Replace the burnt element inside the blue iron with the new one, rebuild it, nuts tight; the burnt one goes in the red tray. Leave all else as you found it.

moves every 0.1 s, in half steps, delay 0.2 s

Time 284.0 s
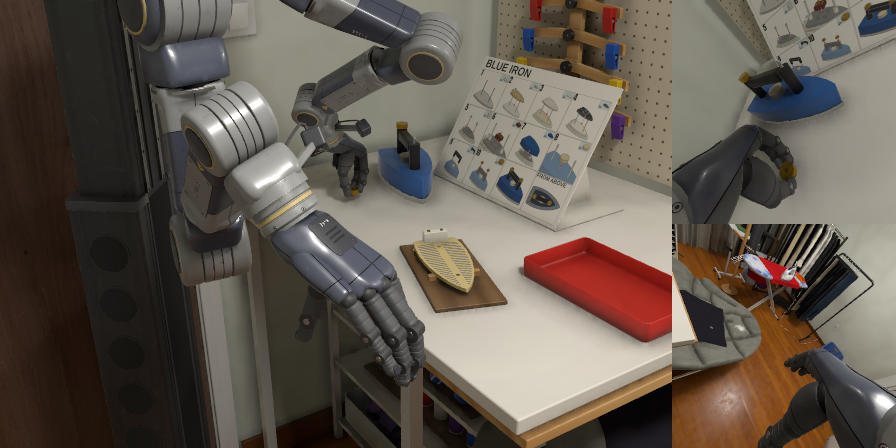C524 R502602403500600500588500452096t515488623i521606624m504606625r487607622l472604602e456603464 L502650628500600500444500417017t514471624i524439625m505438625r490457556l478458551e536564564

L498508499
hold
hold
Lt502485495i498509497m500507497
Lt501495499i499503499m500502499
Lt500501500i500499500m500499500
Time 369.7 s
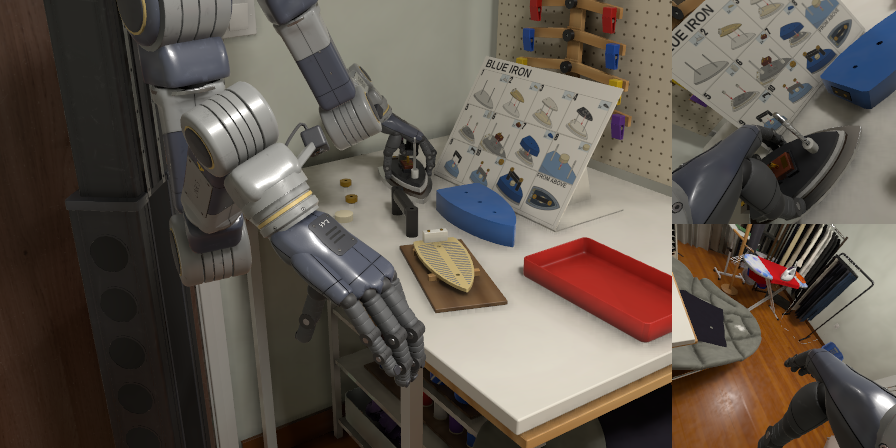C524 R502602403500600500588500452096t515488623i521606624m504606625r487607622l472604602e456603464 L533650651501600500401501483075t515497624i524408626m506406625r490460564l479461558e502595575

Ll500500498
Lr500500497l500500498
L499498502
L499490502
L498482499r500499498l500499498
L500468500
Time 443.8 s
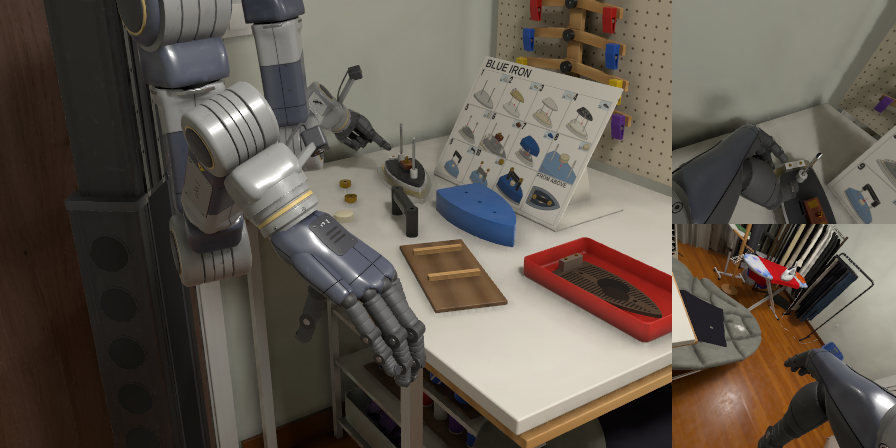C524 R502602403500600500588500452096t515488623i521606624m504606625r487607622l472604602e456603463 L520634664576565506516490402016t515475625i515431625m507456572r490460564l478461558e478602558

L510426468505510504500e519496487
L526452449512520508500r500499501e542488467
L540476439515526511500
L544494434517528514500
L544500432516528515500
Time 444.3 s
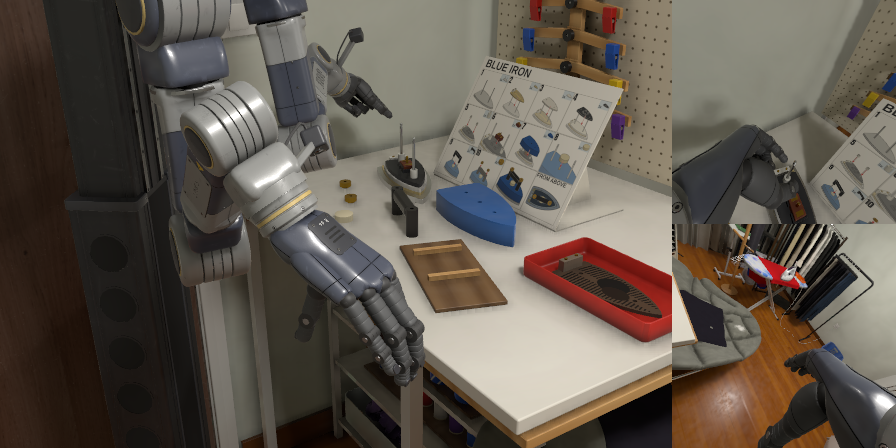C524 R501602403500600500588500452096t515488623i521606624m504606625r487607622l472604602e456603464 L523615655573568503507496400016t515475625i515431625m507457574r490460566l479461560e483601554

L542500431516528515500
L542500431517530514500
L544500432517530514500
L544498434516528515500
L544498434516528515500e485482453
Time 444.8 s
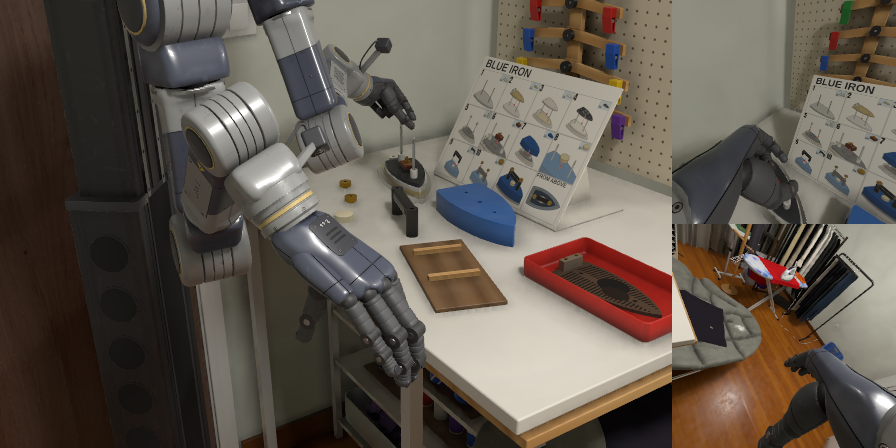C524 R502602402500600500588500452096t515488623i521606624m504606625r487607622l472604602e456603464 L535615636562578496479512403016t515475625i515431625m507457574r490460566l479461560e493593539

L544500432517528514500e478482456
L544500432517528514500
L544500432517528514500
L544500432517530514500
L544500432516530515500
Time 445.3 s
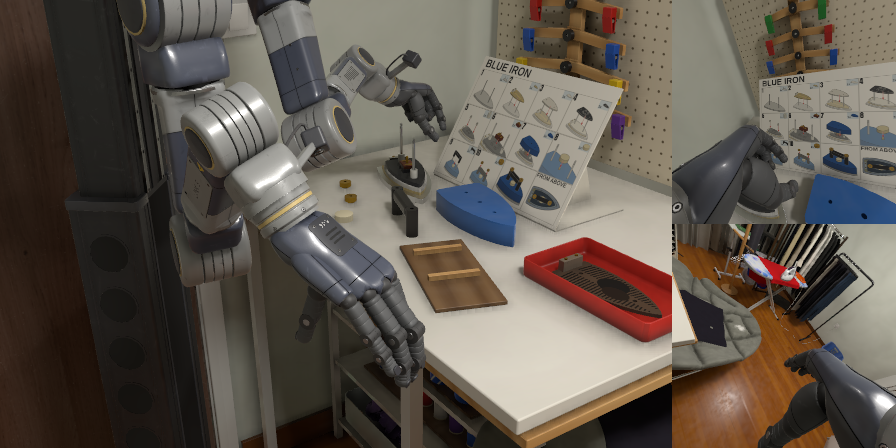C524 R502602402500600500588500452096t515488623i521606624m504606625r487607622l472604602e456603464 L547616617549587495452522415016t515475625i515431625m507457574r490460566l479461560e490588526

L544500432516528515500
L544504432517528514500
L544512434517528514500
L540524437517528514500
L537538442517528514500
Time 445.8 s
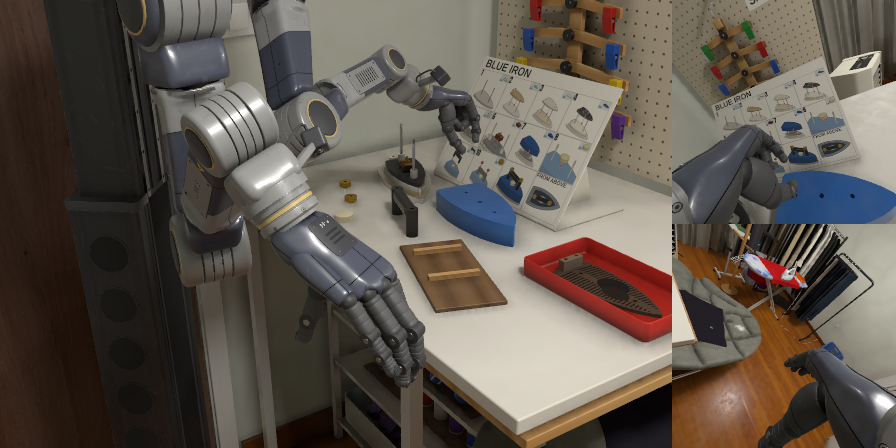C524 R502602402500600500588500452096t515488623i521606624m504606625r487607622l472604602e456603464 L559617598535594498428526436016t515475625i515431625m507457574r490460566l479461560e484583518

L528554458517528514500
L518564476517526514500
L507556490512520510500
L501538498506514506500
L497518501503508503500
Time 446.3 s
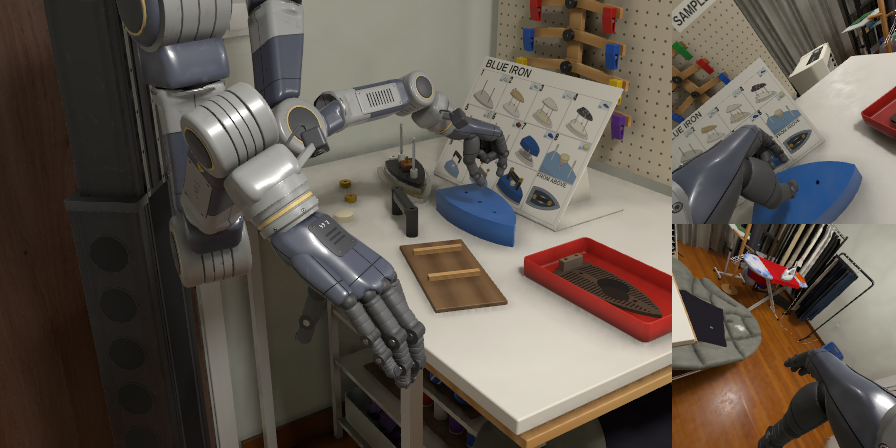C524 R502602402500600500588500452096t515488623i521606624m504606625r487607622l472604602e456603464 L567630586522597506411523461016t515475625i515431625m507457574r490460566l479461560e478585519

hold
L497500501500500500500
hold
hold
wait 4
Lt500502500i500497500m499500501
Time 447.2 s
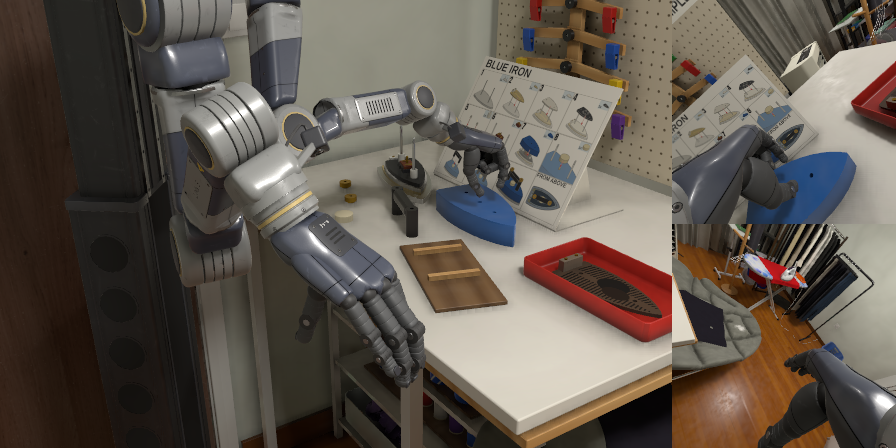C524 R502602402500600500588500452096t515488623i521606624m504606625r487607622l472604602e456603464 L567634586520598508409522466016t515475625i515431625m507457574r490460566l479461560e476588523

Lt499516502i500481500m499498510r499501505l500500501
Lt499537497i501462494m497473535r498491529l500500515
Lt500552487i501448484m497435539r495457548l497481540
Lt500546482i503457482m497420523r498425538l492439540
Lt500529483i506474486m500440503r499423513l490419512
Lt500512490m501472493l492432485
Lt500504495m501489495l499470483
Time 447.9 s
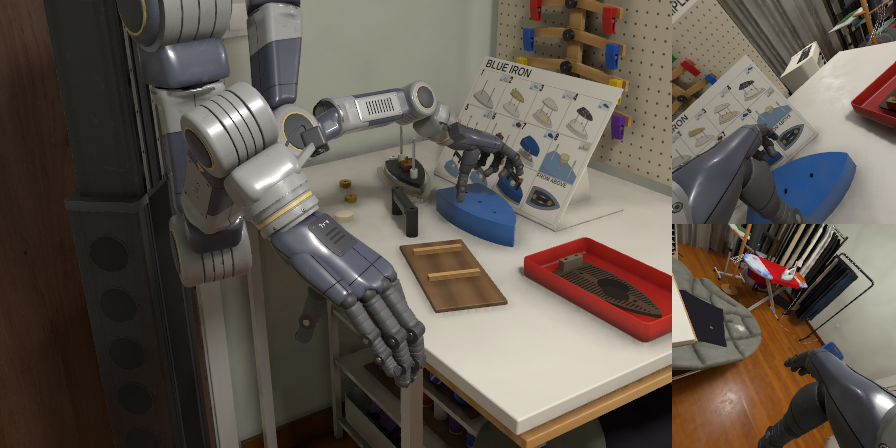C524 R502602402500600500588500452096t515488623i521606624m504606625r487607622l472604602e456603464 L567634586520598508409522466096t515524617i516380613m503402617r486424614l476444600e476588523

Lr500489494l500491491
L499506504t500493507i500509508m500506507r500505506l503507507
L499518504t500488510i500513510m500511509r500509508l502509508
L496534505500502500500i500513510m500512510r500511509l502507507
L496548505t500490506i500507505m500505504
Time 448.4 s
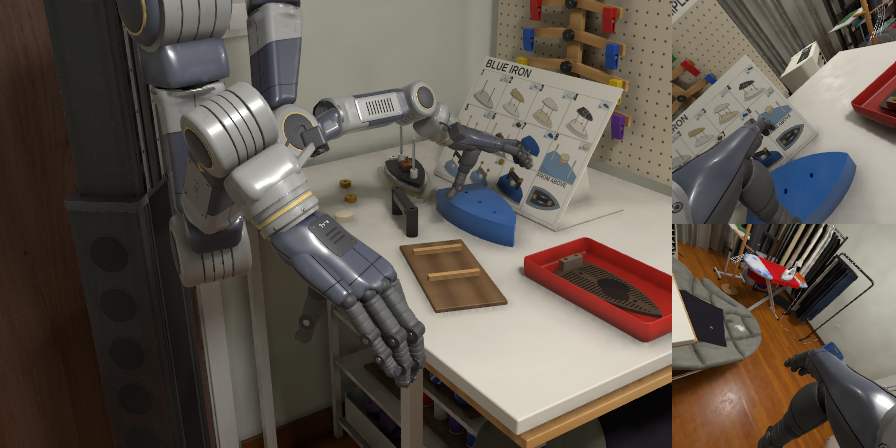C524 R502602402500600500588500452096t515488623i521606624m504606625r487607622l472604602e456603464 L567635586520598508409522466096t515535607i521371608m504372610r487372607l470379588e476588523

L496550505500502500500i500505503m500505503r500504503l500503503
L497542503i500504502m500504502
L499530502t500500501i500501501m500501501
L500522500t500504498i500504502m500502501
L497514501t500503499i500501501m500501501
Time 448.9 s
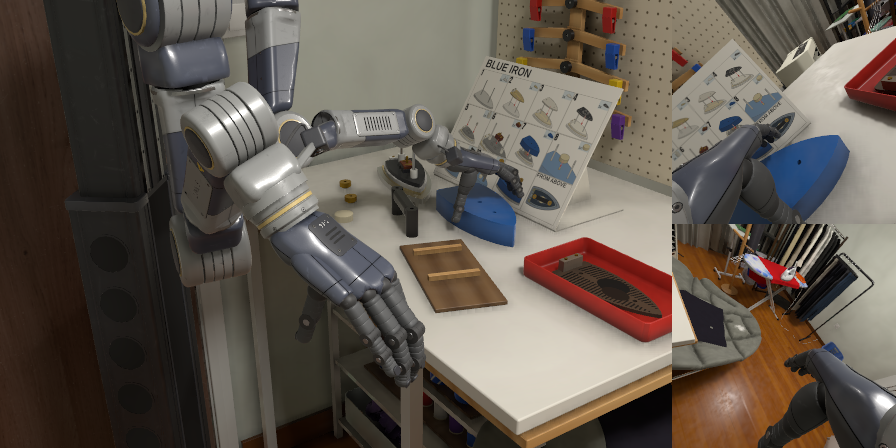C524 R502602402500600500588500452096t515488623i521606624m504606625r487607622l472604602e456603464 L567646587520598507408522467096t515521618i521386619m504385620r488385617l472388597e473592528

Lt500499500m500501500
Lt500492503i500502501m500502501
Lt500497501i500501500m501500500
Lt500494502i500503501m500502501
Lt500497503i500503503m500504503r500505503l500504503
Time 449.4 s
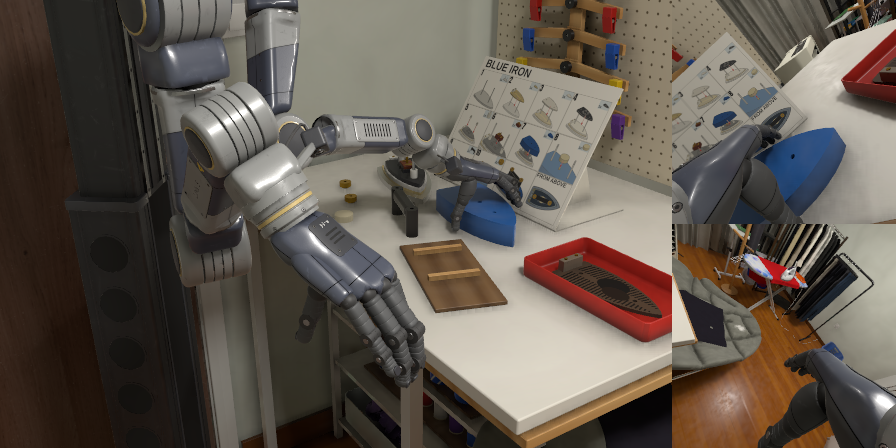C524 R502602402500600500588500452096t515488623i521606624m504606625r487607622l472604602e456603464 L567650587520598507408522467096t515521618i521388620m504386621r488386618l472389598e473593529

Li500502502
Lt501497502i500503502m500504502r500506503l500504503
Lt501493503i500506503m500505502r500506502l500506504
Lm500505501r500506501
Lt500495502m500504501l500505503
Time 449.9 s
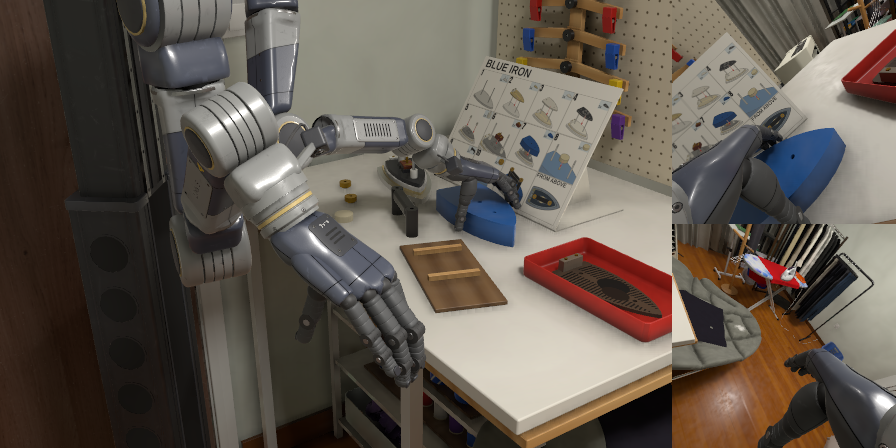C524 R502602402500600500588500452096t515488623i521606624m504606625r487607622l472604602e456603464 L567650587520598507408522467096t515515622i521391623m504391624r488391620l472393600e473592529

Lt500501500i500502501m500505500r500501500l500503502
Li500507500m500505500l500504502
Li500504501m500505500
Li500499500m500506500l501503501
Li500497500m500506500
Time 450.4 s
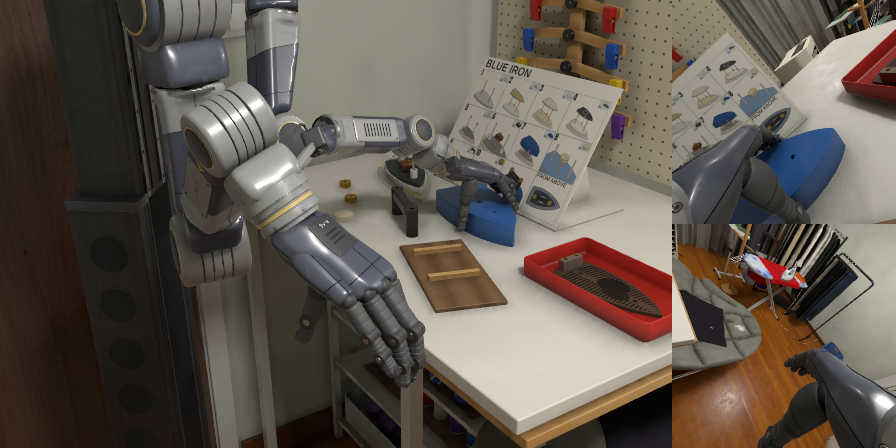C524 R502602402500600500588500452096t515488623i521606624m504606625r487607622l472604602e456603464 L567650587520598507408522467096t515512623i521398625m504398625r488394621l472400605e473592529

Lt500491503i500506501m500502501r500502501l500503501
Lt500473505i500517502m500506501r500504501
Lt501456503i499524501m500510500r500506501
L500494500t501455501i499523501m500514500r500506501
L500486500t500456500i499525500m500518499r500507501l501502501
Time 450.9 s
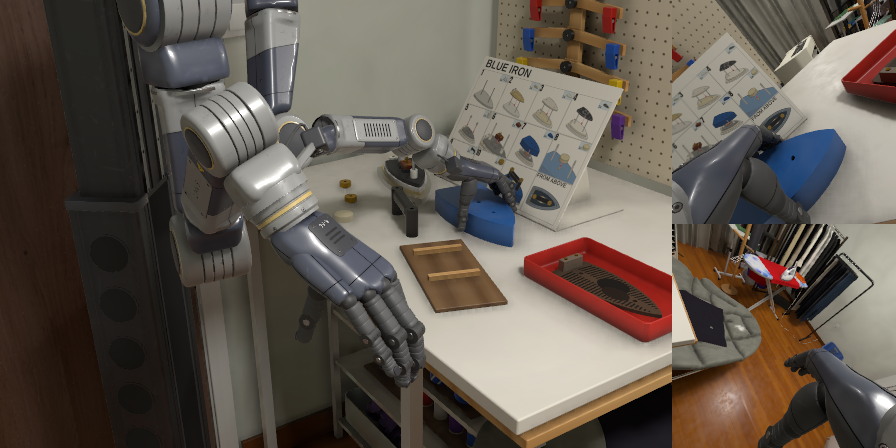C524 R502602402500600500588500452096t515488623i521606624m504606625r487607622l472604602e456603464 L567650587520598507408522467093t516509624i521402626m504400625r488396622l472404606e473592529

L497472501i499526500m501519499r500508501
L497454501
L497432501i499524501r501508501l500501501
L497410503
L491400514
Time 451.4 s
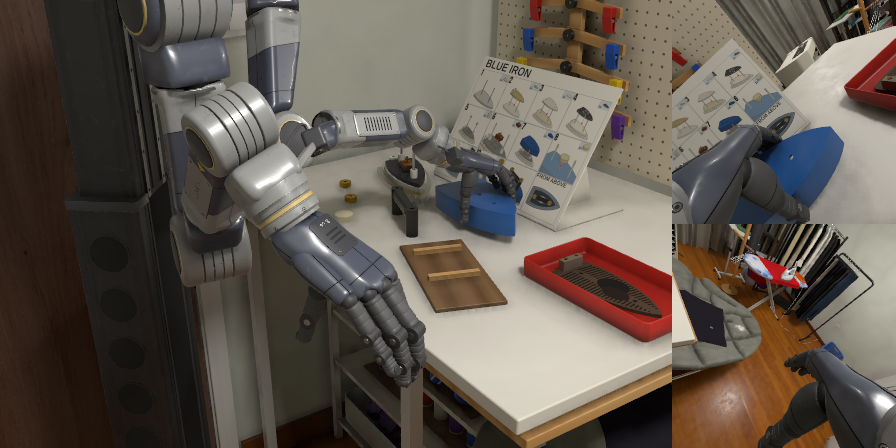C524 R502602402500600500588500452096t515488623i521606624m504606625r487607622l472604602e456603464 L567644587520598507408522467087t517505625i521405625m503401625r487397622l473407607e474591527

L483402528t497457500
L473416548500502500500
L460438569500506500500
L451462585500508500500
L449482591500508500500
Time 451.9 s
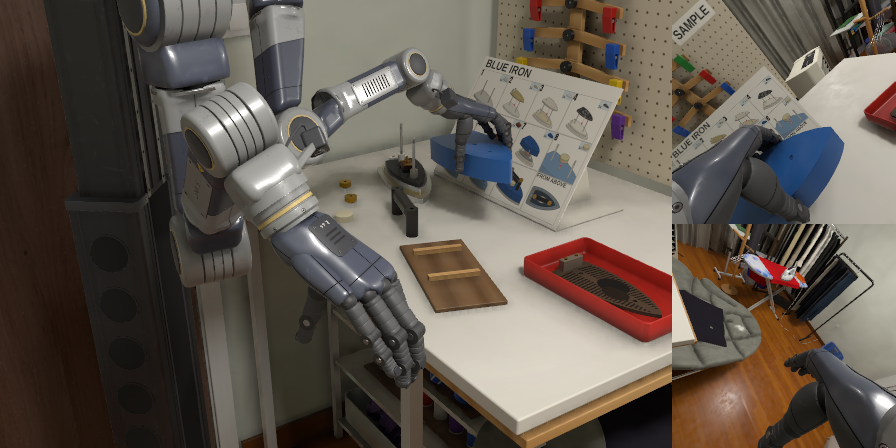C524 R502602402500600500588500452096t515488623i521606624m504606625r487607622l472604602e456603464 L564619593520598507408522468088t517506625i521405625m504401625r487398622l472407608e479591527

L448494595500508500500
L448498595500508500500
L447500588500508500500t497457500r501508501
L451502577500508500500
L455500572500506500500e424488598
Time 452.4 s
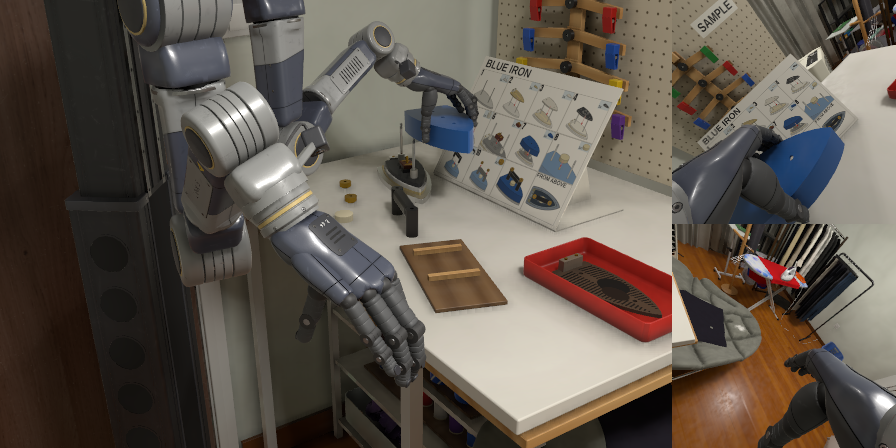C524 R502602403500600500588500452096t515488623i521606624m504606625r487607622l472604602e456603464 L550614617521598506406521475088t516506625i521405625m504401625r487398622l472407608e473602555

L456498574501506498500
L458498575503506499500
L465496560503506499500
L475496538
L486498519
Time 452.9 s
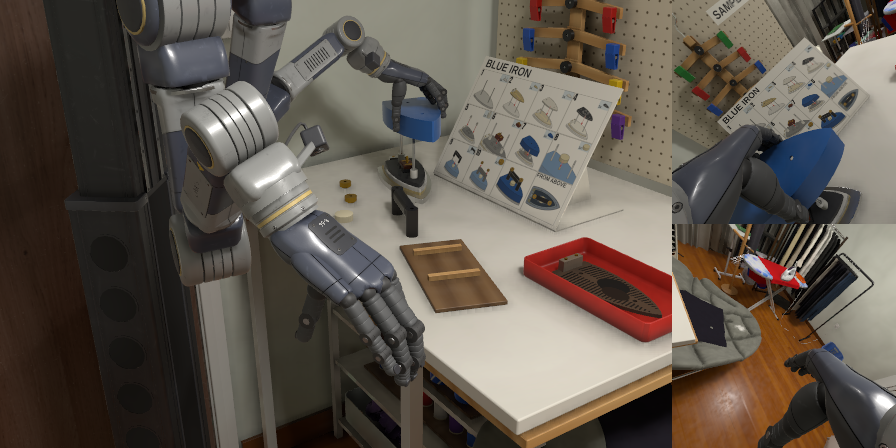C524 R502602403500600500588500452096t515488623i521606624m504606625r487607622l472604602e456603464 L538615639521598504404521481088t515506625i521405625m504401625r488398621l472407608e452599583

L494498505
Lt497458500
hold
hold
hold
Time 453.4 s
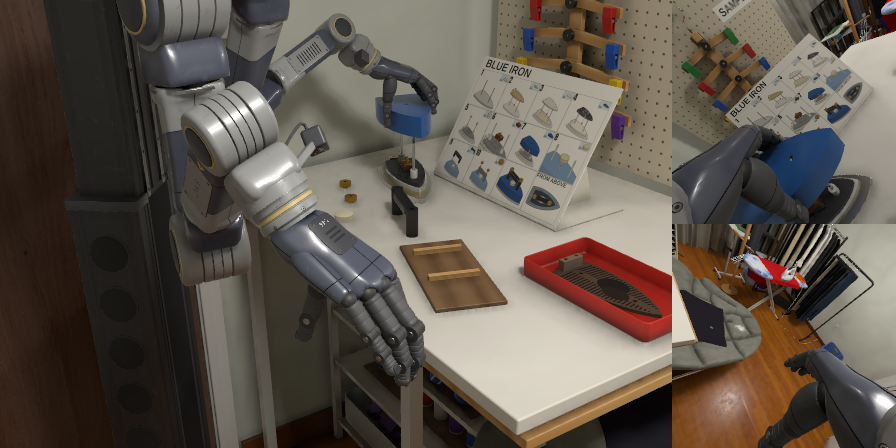C524 R502602403500600500588500452096t515488623i521606624m504606625r487607622l472604602e456603464 L535615644521598504404522483088t515506625i521405625m504401625r488398621l472407608e450597587

hold
L497498497
hold
hold
hold
L499508497501502503500t498459501m502518500r500509502
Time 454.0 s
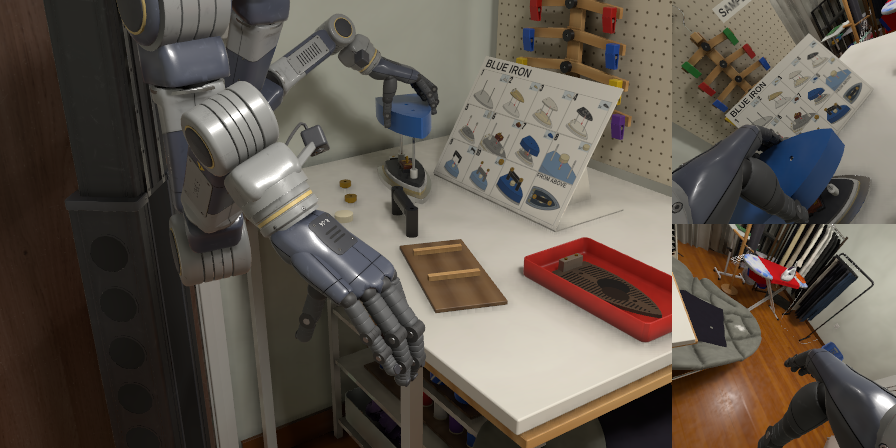C524 R502602403500600500588500452096t515488623i521606624m504606625r487607622l472604602e456603464 L535615644521598504404522483088t515506625i521405625m504401625r488398621l472407608e450597587

L499522496
L499532496504500501500
L499536496504500501500
L499538496e515510478
L499536497t499458501i499522500m501516499r500507501e515508479
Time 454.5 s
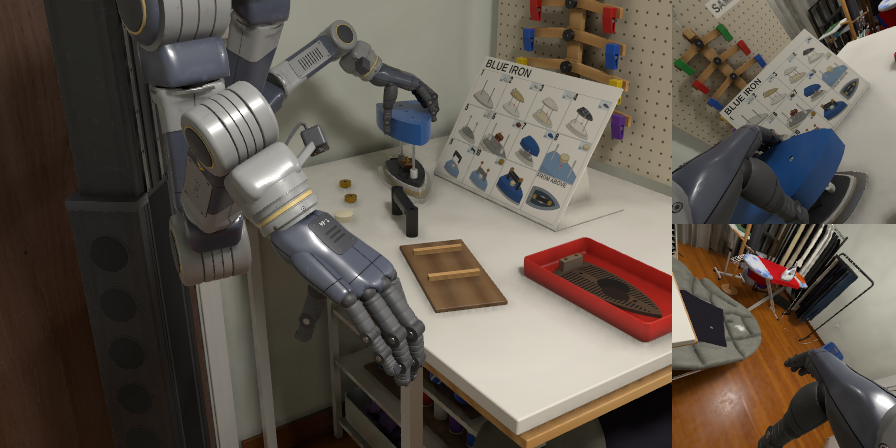C524 R502602403500600500588500452096t515488623i521606624m504606625r487607622l472604602e456603464 L535619643520598505404521484088t515507624i521406626m504402626r488398622l472407608e451598584

L498526499e508504488
L498516499e504502493
L498512499e504502495
L498508499e503502497
Le503500499
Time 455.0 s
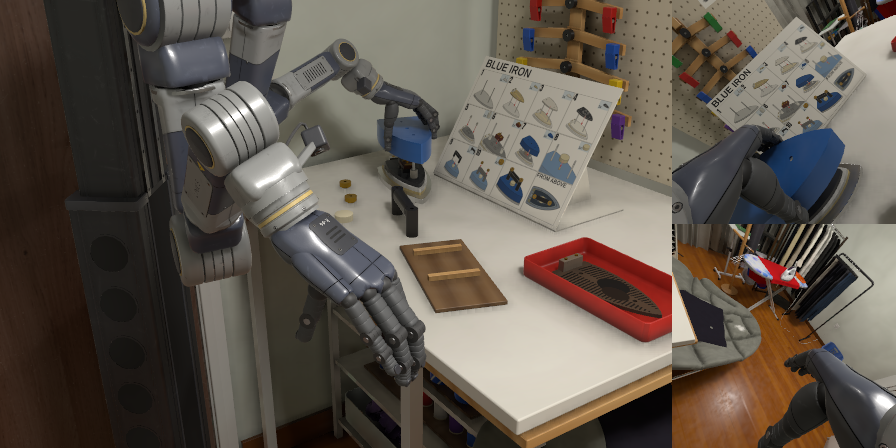C524 R502602403500600500588500452096t515488623i521606624m504606625r487607622l472604602e456603463 L535628643520598506403520484088t515507624i521406626m504402625r488398622l472407608e453600580

hold
hold
hold
L496506499
L496512499t500459501
L498514499
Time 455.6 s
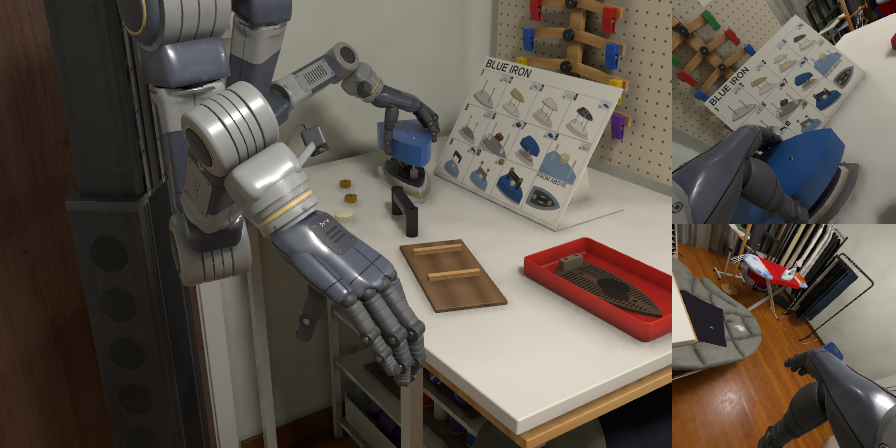C524 R502602403500600500588500452096t515488623i521606624m504606625r487607622l472604602e456603464 L535630643520598506403520484088t515507624i521406626m504402625r488398622l472407608e454600579

L498512499
hold
hold
hold
hold
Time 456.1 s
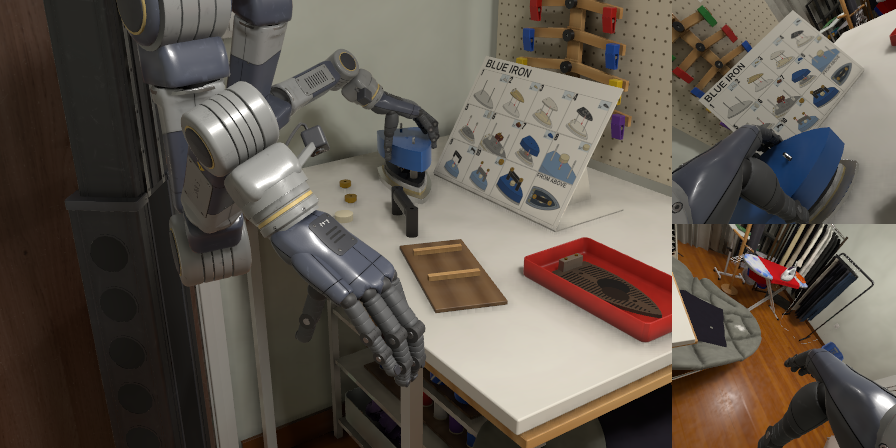C524 R502602403500600500588500452096t515488623i521606624m504606625r487607622l472604602e456603464 L535633643520598506403520484087t515507624i521406625m504402625r487398622l472407608e454600578

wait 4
L498508499
L498520499
L498530499
L498536499
L498536499
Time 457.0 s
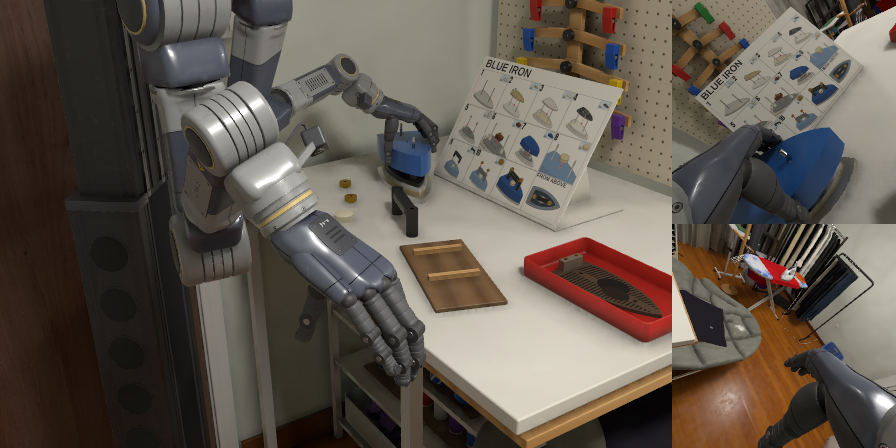C524 R502602403500600500588500452096t515488623i521606624m504606625r487607622l472604602e456603464 L535636643520598506403520484087t515507624i521406625m504402625r487398622l472407608e455600577

L498530499
L496522499
L498514499t499460501m500516499r500508501
L498508499
L498508499
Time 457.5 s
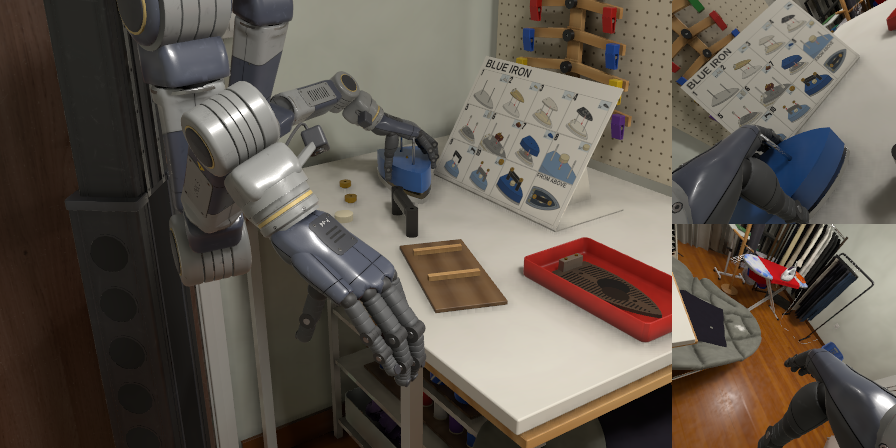C524 R502602403500600500588500452096t515488623i521606624m504606625r487607622l472604602e456603464 L535645643520598506403520484087t515507624i521406625m504402625r487398622l472407608e455601576

L498508499
hold
hold
hold
hold
hold
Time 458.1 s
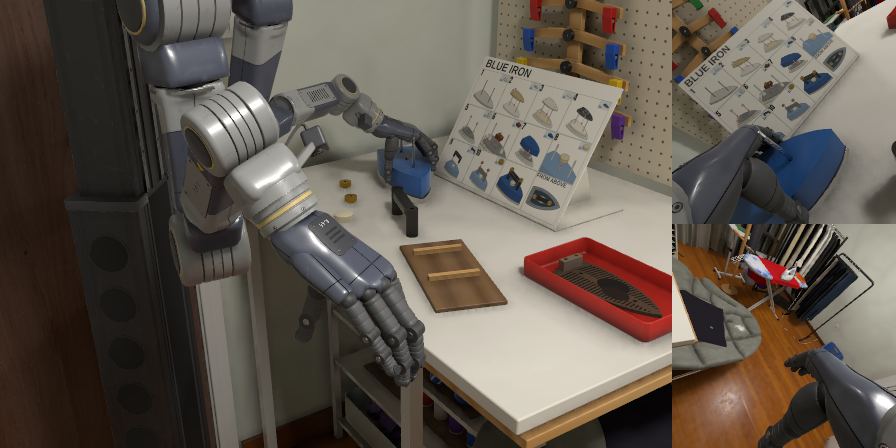C524 R501602403500600500588500452096t515488623i521606624m504606625r487607622l472604602e456603464 L535646643520598505403520484087t515507624i521406626m504402625r487399622l472407608e455601577

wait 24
Lt500468503i500518501m500513500r501507501
Lt500488502i500507501m500505500r500503501
Lt500501500i500499500m500499500r500499500l500499500
Lt499502499i500498500m500498500r500498500l500498499
Lt499502498i500497500m500497500r500497500l500497499
L499500497502500501500t499504498i499497500m500496500r500496500l500495498
L499498497t499510495i499484495m500486496r500490496l499486492
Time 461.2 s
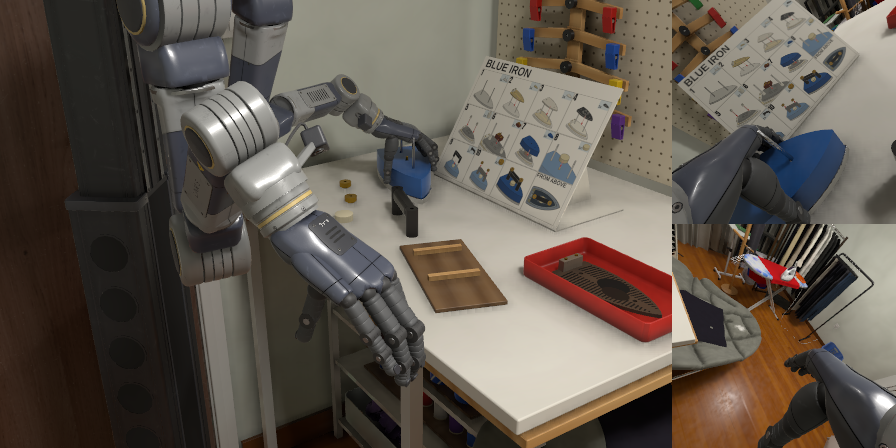C524 R502602403500600500588500452096t515488623i521606624m504606625r487607622l472604602e456603464 L535646643520598505403520484093t516510624i521404625m504401625r488397622l472407608e455601577

L499496497t499511495i500482493l500488493e509502492
L499482497t500507497i500487495e506502494
L499464497t500501499i500496498l500494496e501500498
L498438499i500501500e494498506
L497416501e488496519
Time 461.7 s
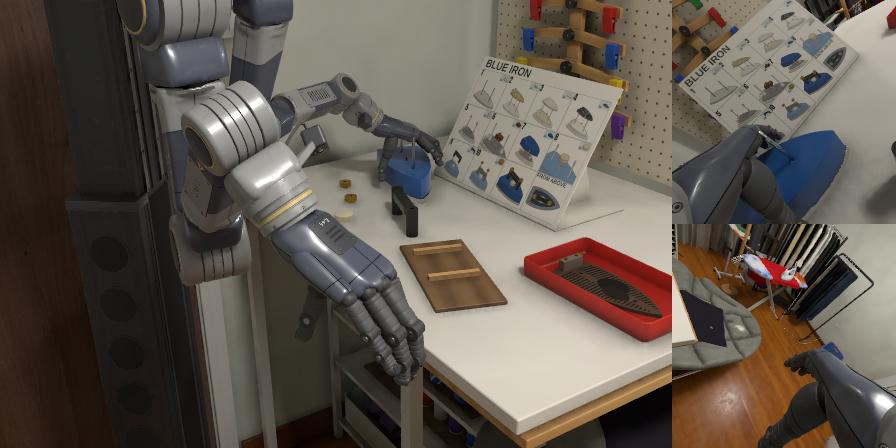C524 R502602403500600500588500452096t515488623i521606624m504606625r487607622l472604602e456603464 L535645643519598505403520484096t514520618i521386620m504387622r488387618l473397603e456601576

L498404499l499496497e482492530
L494404494l499496497e482490532
L473428473499500502500e495500490
L451458449498500506500l499496497e520512441
L448480446498500506500e548518419
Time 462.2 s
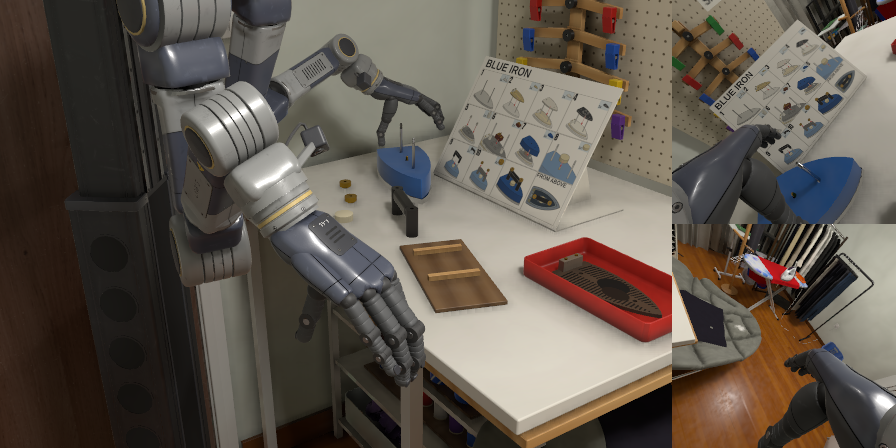C524 R502602403500600500588500452096t515488623i521606624m504606625r487607622l472604602e456603463 L534623642519598506403520484096t515519619i521387620m504386621r488386618l473394601e452599581

L456494453498502506500l499496497e585516415
L462498459498502506500e626506418
L457500455498500506500l499496497e644488421
L441502440496500507500e629472427
L431506426495502509500l499496497e606462436
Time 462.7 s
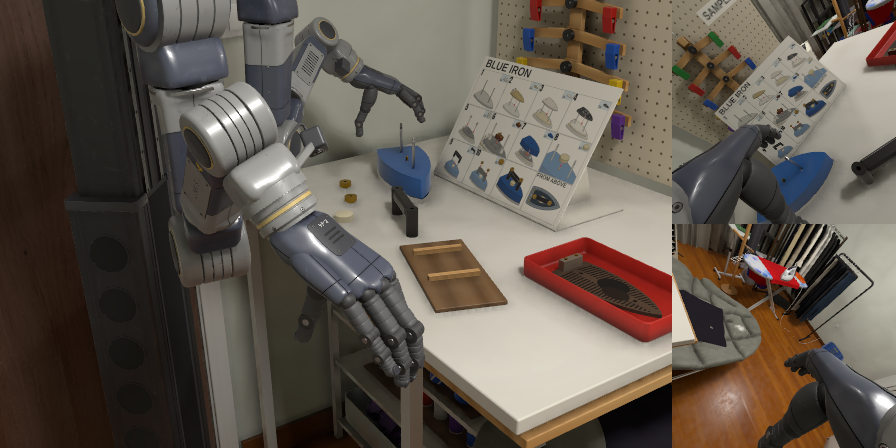C524 R501602402500600500588500452096t515488623i521606624m504606625r487607622l472604602e456603463 L522616630515599505402515484096t515519619i521387620m504386621r488386618l473393601e472603560

L426510422495502511500
L430522428495502511500l499496497
L438544437496502511500l499496497
L453564450497500510500e560460475
L473580471495500509500e571460501
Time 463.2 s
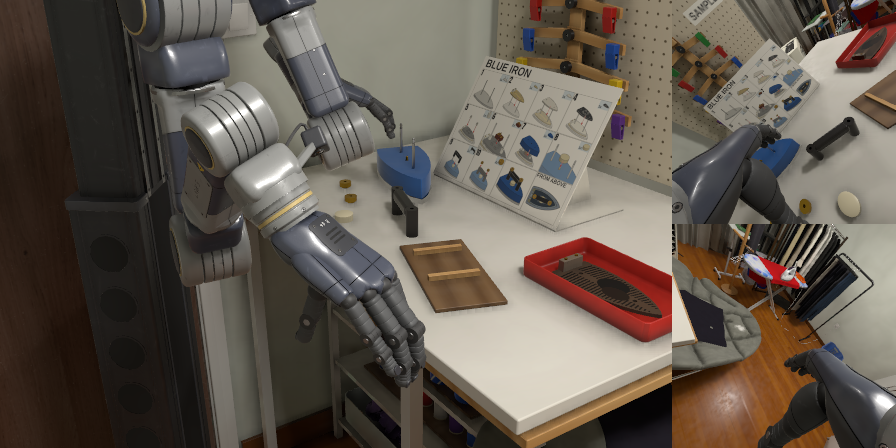C524 R501602402500600500588500452096t515488623i521606624m504606625r487607622l472604602e456603464 L504619612507600503402508483096t515519619i521387620m504386621r488386618l473392600e499593544

L491576489496502507500e559468518
L497556497498502506500e536482518
L497532501e519492508
L497512501499500502500
hold
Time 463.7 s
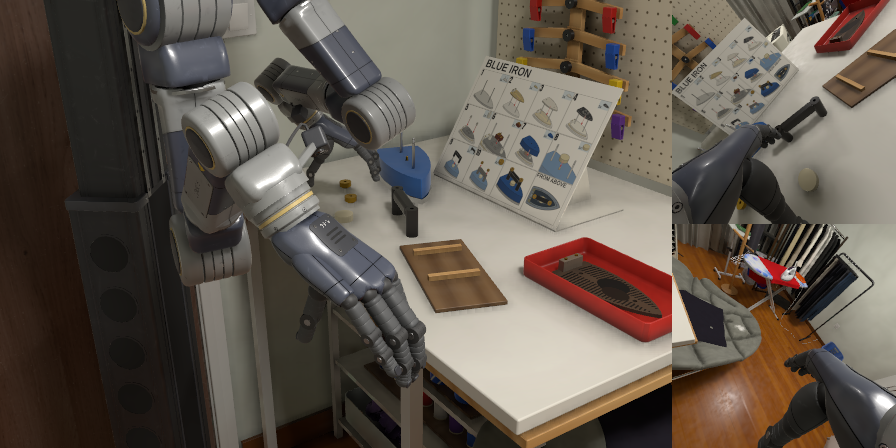C524 R502602403500600500588500452096t515488623i521606624m504606625r487607622l472604602e456603464 L497637604500600500401500484096t515519619i521387620m504386621r488386618l472390599e513585543

hold
hold
hold
hold
L499500502
L499502502
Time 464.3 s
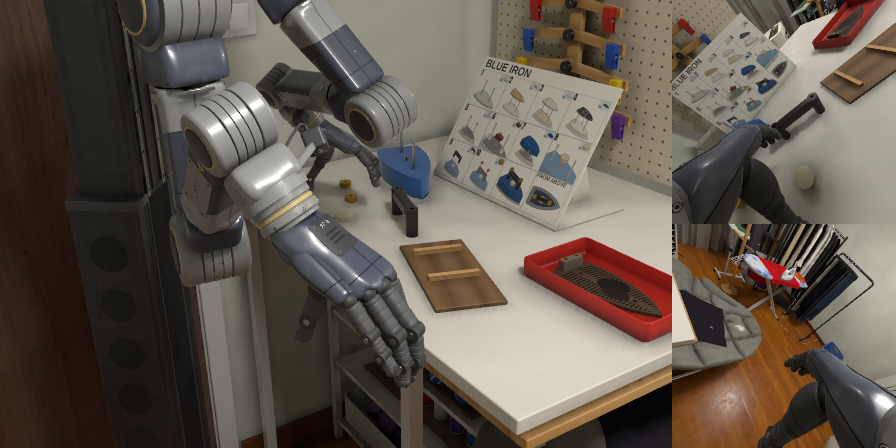C524 R502602402500600500588500452096t515488623i521606624m504606625r487607622l472604602e456603464 L497638604499600500401499484096t515519619i521387620m504386621r488386618l472390598e514584544

hold
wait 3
Lt500499501i501502501m501501500r500506501
Lt500497503i502504503m501503502r500536501l501517508
Lt500494504i502506504m502506503r501567478l505551504
Lt500494503i502506503m502506503r502564452l507569479
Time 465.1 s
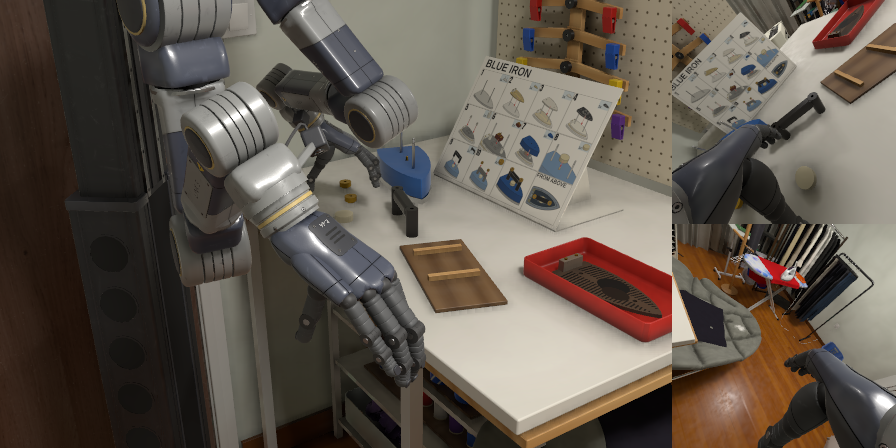C524 R502602402500600500588500452096t515488623i521606624m504606625r487607622l472604602e456603464 L497639604499600500401499484096t515519619i521388620m504386621r488390618l472390598e514584544

Li501504502m502505502r500538453l505553453
Lr501510469l502522459
Lm500501501r501501489l500502478
Ll500499494
Lr500500498l500499497
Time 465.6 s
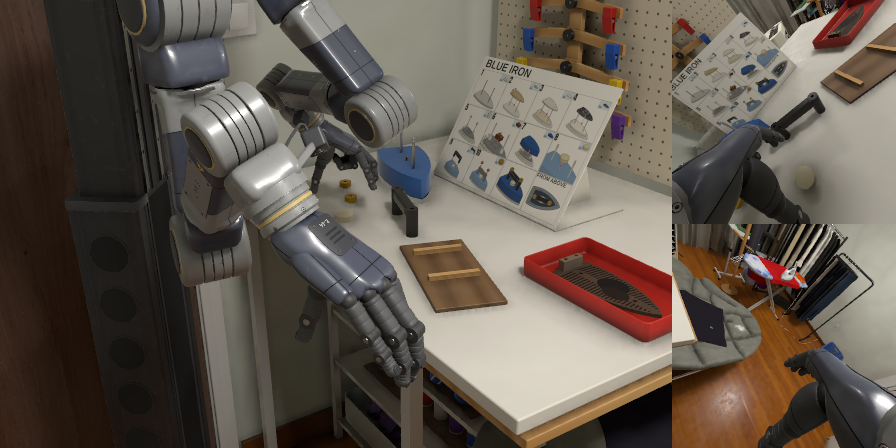C524 R502602402500600500588500452096t515488623i521606624m504606625r487607622l472604602e456603464 L497639604499600500401499484096t515512623i524394624m507394625r490460570l478462564e514584544

Lr500499499
Ll501500499
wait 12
L496510499t500486502i500512501m500509500e512494510
L496524499t500482502i500515501m500512500e523490520
L496540499i500514501m500511500e535484536
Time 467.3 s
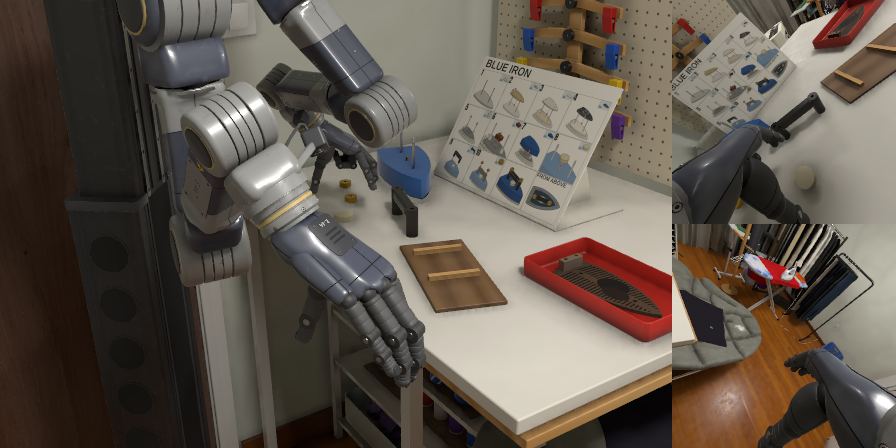C524 R502602402500600500588500452096t515488623i521606624m504606625r487607622l472604602e456603464 L497639604499600500401499484096t515512623i523394624m506394625r490460566l479461560e514584544

L496548499500498500500t500488500i500511500m500512500e542478553
L497542501t500496500i500511500m500512500e536480551
L500532500t500494500i500504500m500512500e526484544
L498524499t500496500i500504500m500505500e521486540
L498516499m500504500e516488536
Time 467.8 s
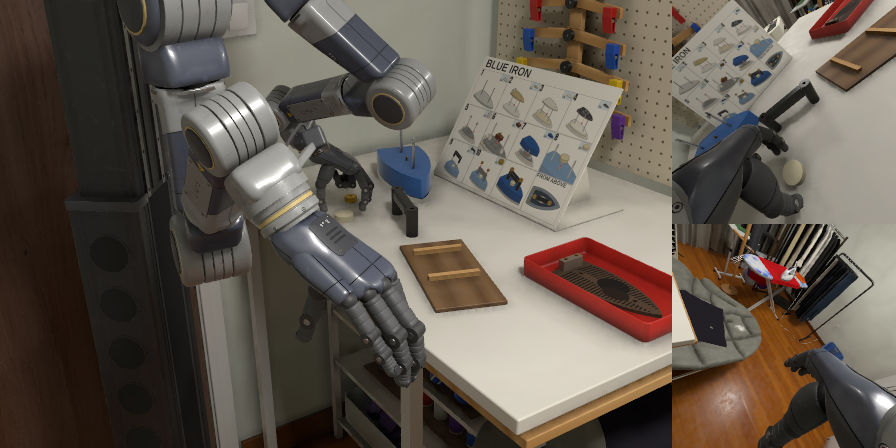C524 R502602403500600500588500452096t515488623i521606624m504606625r487607622l472604602e456603464 L497650604499600500401499483062t515492625i523416625m506413626r490460566l479461560e523580554

L498508499e508492521
Lt501486498i500508499m500509498r500500498l500500498
Lt501495500i500503500m500503500r500500499l500500499
Lt500501500i500499500m500499500
Lr500500501l500500501
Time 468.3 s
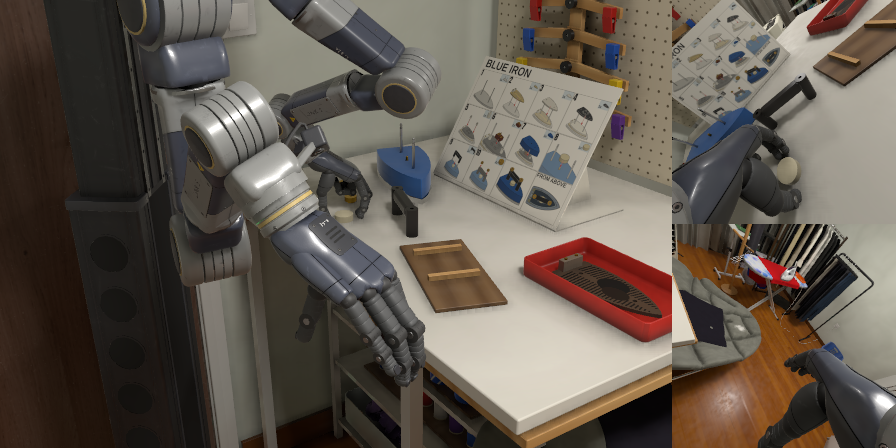C524 R502602403500600500588500452096t515488623i521606624m504606625r487607622l472604602e456603464 L497653604500600500401500483046t515483624i523422625m506422625r490460566l479461559e526577561

Lm500497500
Lt500495500i500505500m500505500
Lt500494500i500505500m500505500
Li500505500m500505500
Lt500496500i500505500m500505500
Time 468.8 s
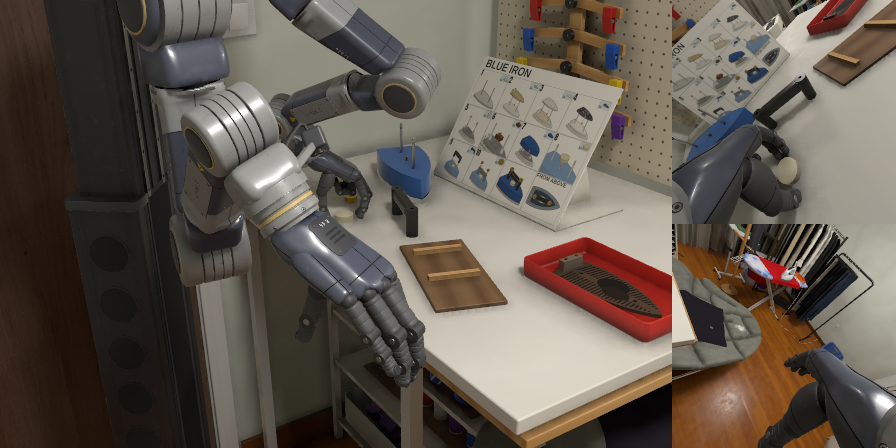C524 R502602403500600500588500452096t515488623i521606624m504606625r487607622l472604602e456603464 L497653604499600500401499483048t515485624i523421625m506422625r490460566l478461560e526578561

Lt500496500i500505500m500505500
Li500505500m500505500
Lt500496500i500505500m500505500
Lt500496500i500505500m500505500
Lt500501500i500505500m500501500
